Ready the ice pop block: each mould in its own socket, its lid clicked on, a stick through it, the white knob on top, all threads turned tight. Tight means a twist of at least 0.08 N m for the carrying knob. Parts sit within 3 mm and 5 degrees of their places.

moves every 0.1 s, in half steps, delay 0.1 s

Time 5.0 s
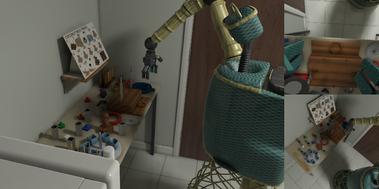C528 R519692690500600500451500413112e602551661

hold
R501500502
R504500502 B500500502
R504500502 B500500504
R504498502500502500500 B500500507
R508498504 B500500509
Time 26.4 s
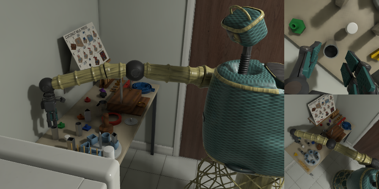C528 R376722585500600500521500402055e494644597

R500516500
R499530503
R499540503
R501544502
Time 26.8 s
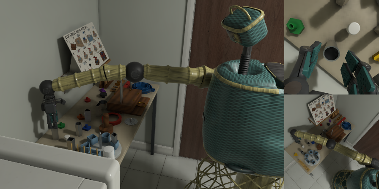C528 R376727586500600500521500402055e494646597

R500540500
R500532500
R500520500
R500508500
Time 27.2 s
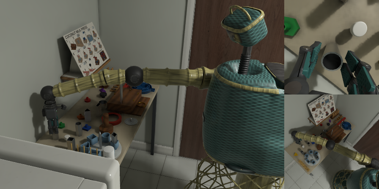C528 R376735586500600500521500402056e493652597

R502502499500500500473
hold
hold
hold
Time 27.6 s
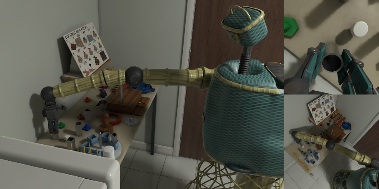C528 R376735586500600500521500402036e493653597

R500496500
R504482499500500500492
R510466500
R528448498e513396520
R547438498e523366535
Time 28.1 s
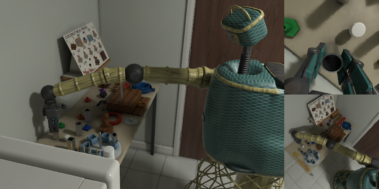C528 R377732586500600500521500402036e494647597

R562430495e534358533
R575434493e543362524
R585436491499498498500e551364519
R603442488e559368516
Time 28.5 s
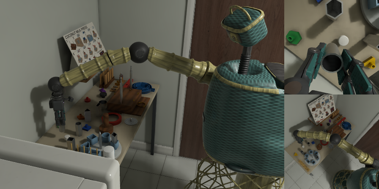C528 R390718585499600500521500402036e500616604

R616454487501498497500e566374511
R624478484
R627500482501498497500
R629514483
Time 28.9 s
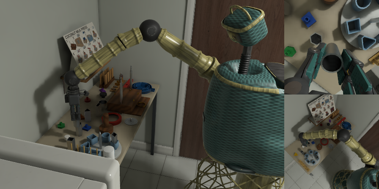C528 R414709582499600500523500403036e515588606

R626520487499498498500
R620526492
R606528493
R572530495
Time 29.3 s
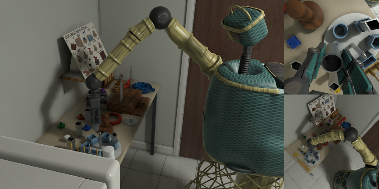C528 R442713579499600500525500403036e527572605

R535530498501498497500
R512520499
R503506501
hold
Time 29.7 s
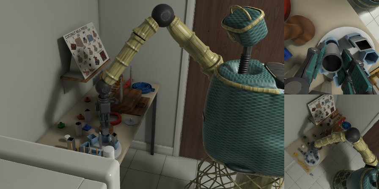C528 R452719578500600500525500403036e529570603

hold
R499508503
R499516503
R501526502
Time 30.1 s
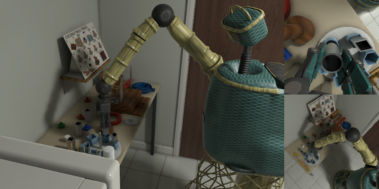C528 R453719578500600500525500403036e528571604

R500534500
R500540500
R498540501
R500530500
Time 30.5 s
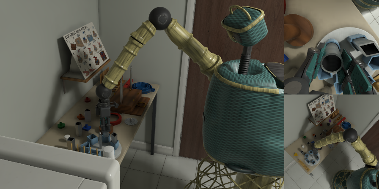C528 R453726578500600500525500403036e525575603

R500520500
hold
R502502499
hold
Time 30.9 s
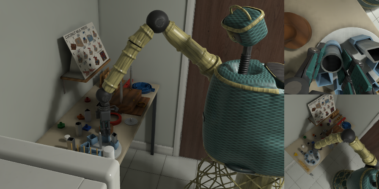C528 R452731579500600500525500403036e522578602

hold
R500500500500500500516
hold
hold
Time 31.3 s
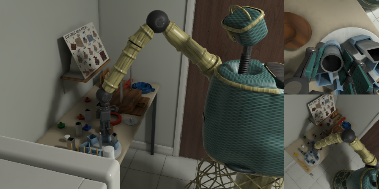C528 R453732579500600500525500403049e522578602

hold
R502496499
R502486499
R500472500
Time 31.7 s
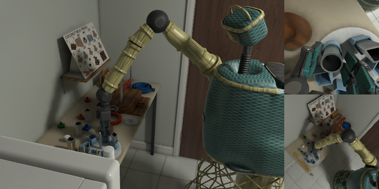C528 R453731578500600500525500403052e522578602

R500456500500498500500
R493446497500494500500
R473440492500480500500
R449442481502466499500
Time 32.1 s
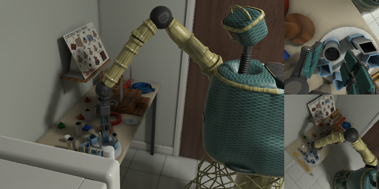C528 R451721578500600500529500404052e526573603

R426452473502450499500e479526533
R413466464500440500500e463546535
R408480461500436500500
R408494456500434500500
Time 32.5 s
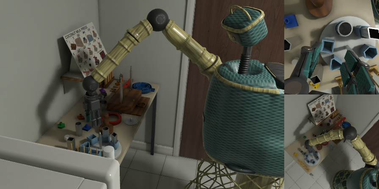C528 R435711572500600500564500424052e523577609

R409508451498432501500
R412520451498434501500
R419532456498444501500
R433542461499456503500
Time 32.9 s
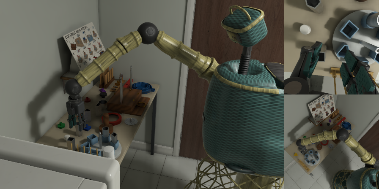C528 R415713562501600500593499464052e510595609

R458542473499470503500
R483532485499484503500
R497518495
hold
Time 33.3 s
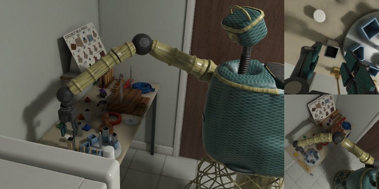C528 R407721557500600500599500483052e503609606

R500500500500500500500
hold
hold
hold
hold
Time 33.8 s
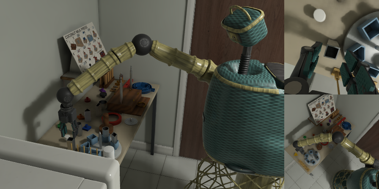C528 R407721557500600500599500483052e503610605

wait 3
R500506500
R500516500
R502528499
R502538499500502500500
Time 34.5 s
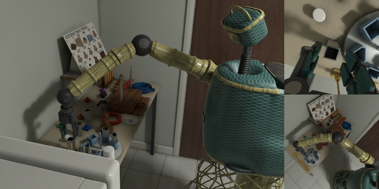C528 R407724557500600500599500483052e503610605

R502544499
R500544500
R499532498
R502520499
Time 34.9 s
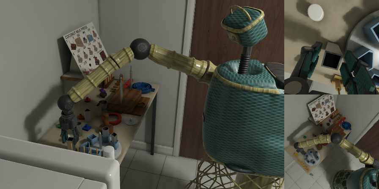C528 R407733557500600500598500482052e501615604

R502508499
R502502499500500500473
hold
R500498500
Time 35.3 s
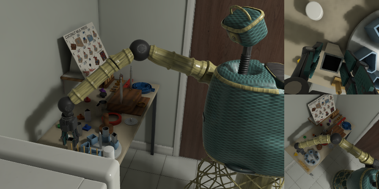C528 R407735557500600500598500482040e500617604

R500498500
R500496500
R501482502500502500500
R505462504500510500490
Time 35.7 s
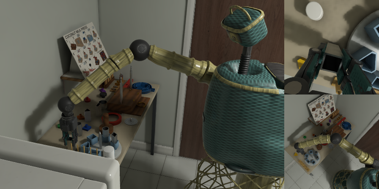C528 R407734557500600500598500482033e500617604

R520438518500526500500
R537422533500542500500e535418523
R560426546500556500500e549400530
R577442554500562500500e556398525
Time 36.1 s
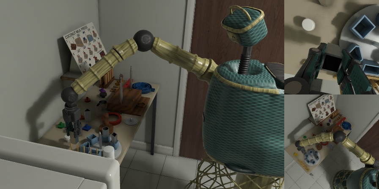C528 R413721562500600500591500459033e505604607

R589466553502554499500
R587488547501540497500
R562510531501522497500
R532520515
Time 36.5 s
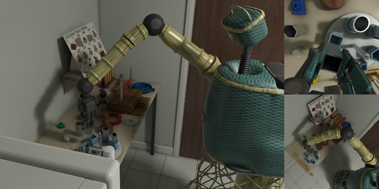C528 R431715573499600500570501429033e517584612

R511518505
R503506501
hold
hold
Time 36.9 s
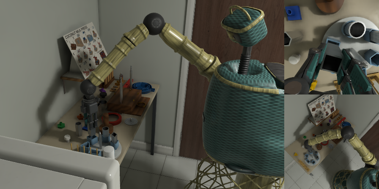C528 R433718574500600500570500428033e518583612

R500510500
R502518499
R502526499
R502532499
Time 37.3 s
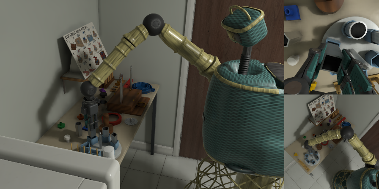C528 R434720574500600500570500428033e518584612

R502542499
R500546500
R500536500
R500522500
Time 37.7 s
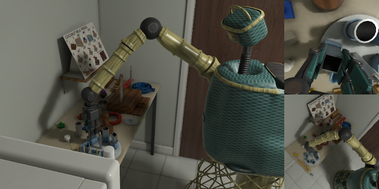C528 R434730574500600500570500429033e514589611

R500510500
hold
hold
R500500500500500500515
hold
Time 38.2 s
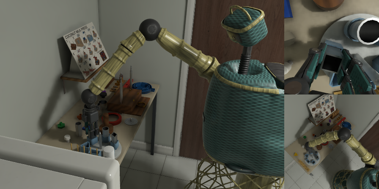C528 R434732574500600500570500428033e513591610

hold
hold
R502492499
R502476499
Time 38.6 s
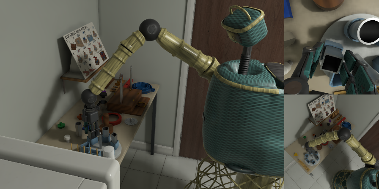C528 R434732574500600500570500428048e513591610

R498458501500498500507
R497444502500492500500
R483442514500480500500
R459450532500460500500
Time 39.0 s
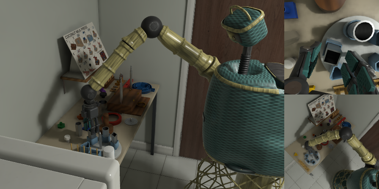C528 R433723574500600500572500430055e516586612

R437464553500442500500
R427480564499430498500
R426498569500428500500e472568577
R432516568500434500500
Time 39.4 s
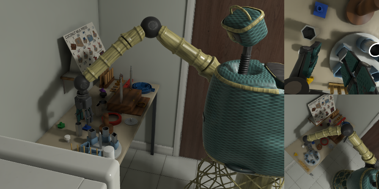C528 R421715584500600500594500465055e514592625

R448530552500448500500
R471534529499468503500
R490524509499484503500
R498510501
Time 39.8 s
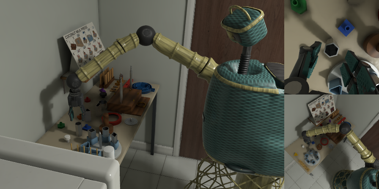C528 R410721596501600499600499503055e509606635

hold
hold
hold
R502506499
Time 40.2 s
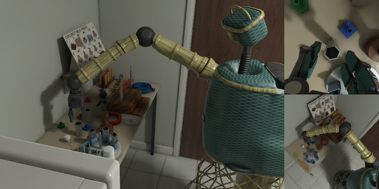C528 R409722596500600500600500506055e508607635

R502514499
R502528499
R503538498
R503544498
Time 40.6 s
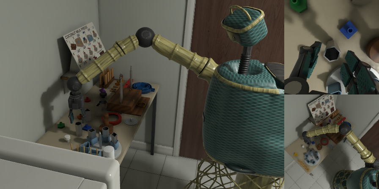C528 R410725596500600500600500506055e507608635

R502542499
R499532498
R500520500
hold
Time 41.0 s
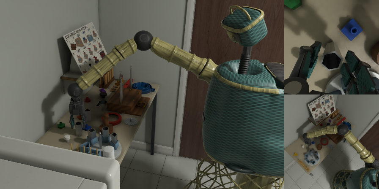C528 R410734595500600500600500506055e505613634

R500500500500500500473
hold
hold
hold
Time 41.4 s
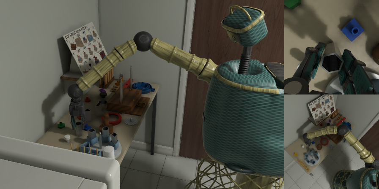C528 R410735596500600500600500506036e505613634

R502498499
R502484496
R503466486500498500500
R510448457500490500500
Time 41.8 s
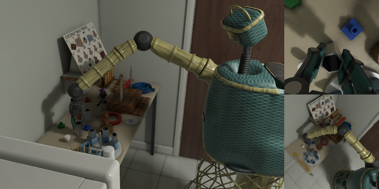C528 R410733595500600500600500506036e505612634

R518438427502482499500e511462473
R528434402502476499500e513458465
R535440392500470500500e512460461
R543444392500466500500e514460459
